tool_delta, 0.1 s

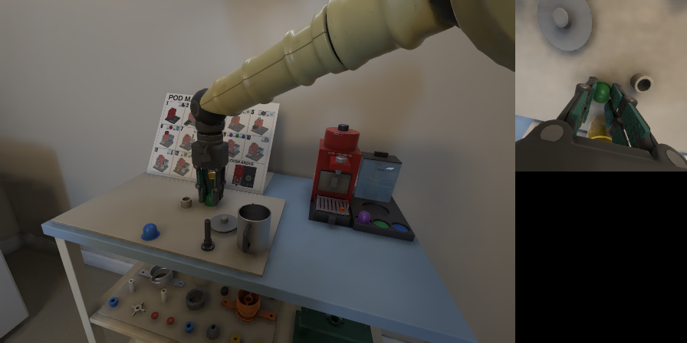R -107 304 561, 0 100 1, -97 0 26, 25. Camera 341, 2 38 93, 100 -7 0

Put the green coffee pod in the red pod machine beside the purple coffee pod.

R500498490500500500494
